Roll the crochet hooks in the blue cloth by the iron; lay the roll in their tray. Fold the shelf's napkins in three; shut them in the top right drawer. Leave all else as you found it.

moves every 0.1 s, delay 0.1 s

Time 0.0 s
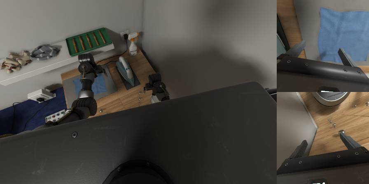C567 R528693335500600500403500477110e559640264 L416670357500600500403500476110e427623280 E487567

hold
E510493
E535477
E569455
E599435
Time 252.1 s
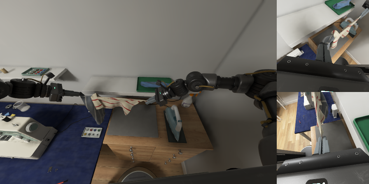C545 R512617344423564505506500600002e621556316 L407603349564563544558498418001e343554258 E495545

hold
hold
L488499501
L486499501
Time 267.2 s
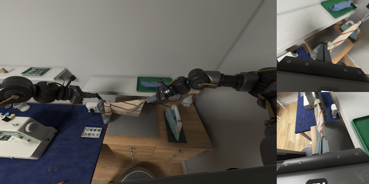C545 R513612344424565505506500600002e622553315 L433605348559564549564500423002e348554270 E495545

R493474500500500499500 L512504499
R493474500e493479504 L513504499500502500500
R493475500500500499500e493479503 L513504499
R493474501500500498500 L512504499500501500500
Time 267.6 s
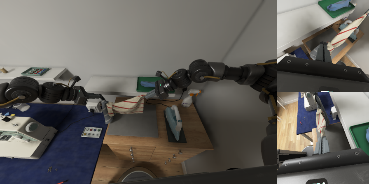C545 R510601344425566505507500600002e619544317 L439607348560564547562500422002e350556275 E495545

R493474500 L513504498500502500500
R492474501500500499500 L513503499
R492475500500500499500 L513504499500502500500
R492475500500500499500 L514504499
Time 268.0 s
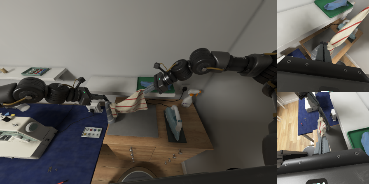C545 R507591344426567505507500600002e617538318 L443609347561564546561500420002e352557277 E495545

R492475500500500498500 L514504499500502500500
R491474501 L514504498
R491475500500500498500 L513505499500502500500
R491475500500500498500 L513505499500502500500
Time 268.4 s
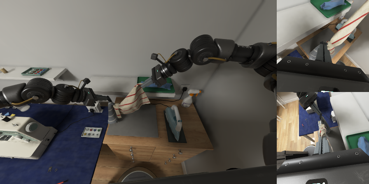C545 R504581344428569505507500600002e613531319 L449610347562564545559500419002e354558281 E495545

R491475501500500498500 L514504499500502500500
R490476501500500498500 L514504499500502500500
R490476501500500498500 L514505499500502500500
R489476500500500498500e486478499 L514505499500502500500
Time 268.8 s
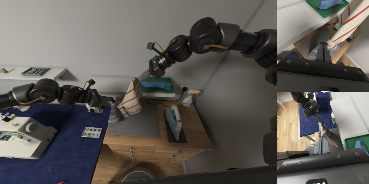C545 R499569345430571505507500600002e606522320 L456613347564564543556500417002e358560286 E495545

R489476500500500498500 L515505498501502500500
R489477500500500498500 L514505498501502500500
R490478500500500498500 L513505498500502500500
R492481500 L511504499
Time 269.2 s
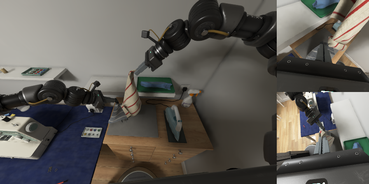C545 R495559345432574505506500600002e600513319 L462615346565564541554500416002e362562290 E495545

R494487500 L508503500500501500500
R497492501500500500500 L505502500
hold
hold
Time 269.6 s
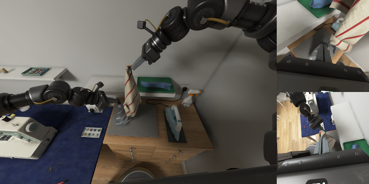C545 R492554345433574505506500600002e598511319 L465616346565564540552500415002e363563292 E495545

hold
hold
hold
L498499499
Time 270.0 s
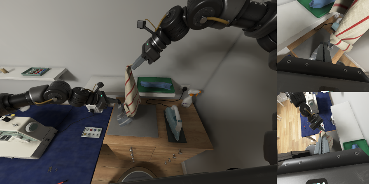C545 R492555345433574505506500600002e598511319 L465616346565564540552500415002e363563292 E495545

L497499498
L497500498
hold
hold
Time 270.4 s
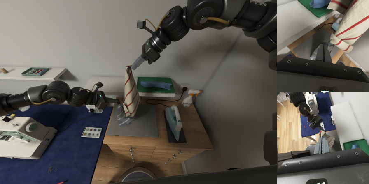C545 R492555345433574505506500600002e598511319 L464616345565564540553500415002e362563291 E495545

hold
L500500500500500500540
L500500500500501500540
L500500499500501500538
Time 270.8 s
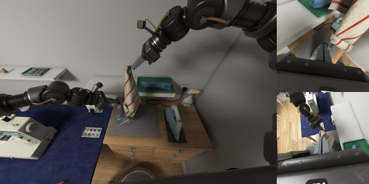C545 R492555345433574505506500600002e598511319 L463616345565564540552500415013e362563291 E495545

L500499499500500500500
hold
hold
hold
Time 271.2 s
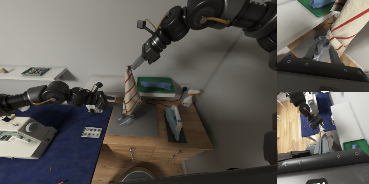C545 R492555345433574505506500600002e598511319 L463616345565564540552500415044e362563291 E495545

hold
L500500500
hold
hold
